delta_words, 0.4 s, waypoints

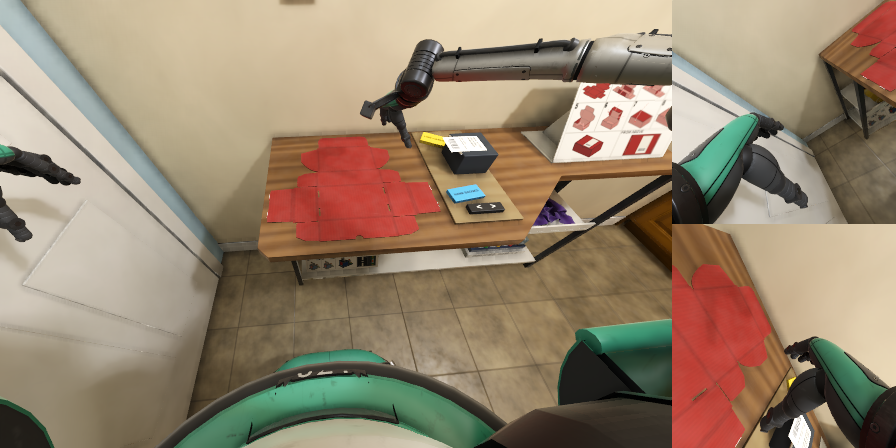R 164 340 552, 36 92 14, -36 0 93, 96, tips 15 -12 123, 21 106 124, 4 106 125, -13 107 122, -28 104 102. L -466 279 239, 0 100 0, 10 0 -100, 96, tips 15 12 123, 21 -106 124, 4 -106 125, -13 -107 122, -28 -104 102. Base. Head -6 49. Camera 1327, 1 81 58, 100 -1 0

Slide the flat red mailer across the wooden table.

R right 54 down 40 near 57 tipnear 15 cw 22 tipleft 5t500500500i500500500r500500500l500500500 L right 0 B500500500
